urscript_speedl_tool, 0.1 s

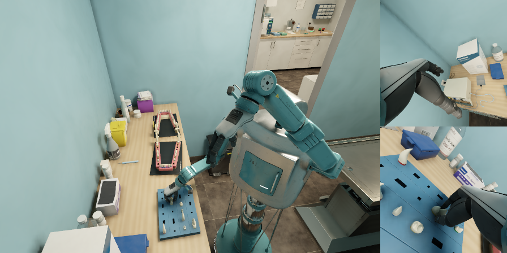R -118 1069 730, 0 100 0, -99 0 -17, 7, tips 15 31 125, 15 64 126, 6 44 74. L 94 415 446, -5 100 -5, 68 8 73, 96, tips 15 12 123, 21 -106 124, 4 -106 125. Base. Camera 1108, 0 58 81, 100 1 0

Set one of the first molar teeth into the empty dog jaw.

speedl(in_tool([0.000, 0.000, 0.000, 0.00, 0.00, 0.00]), a=5) # right
rq_move(255) # right
set_thumb([0.005, 0.027, -0.012]) # right
set_index([0.004, -0.011, -0.012]) # right
set_middle([0.000, 0.000, 0.000]) # right
speedl(in_tool([0.000, 0.000, 0.000, 0.00, 0.00, 0.00]), a=5) # left
rq_move(0) # left
set_thumb([0.000, 0.000, 0.000]) # left
set_index([0.000, 0.000, 0.000]) # left
set_middle([0.000, 0.000, 0.000]) # left
set_base([0.000, 0.000, 0.00])
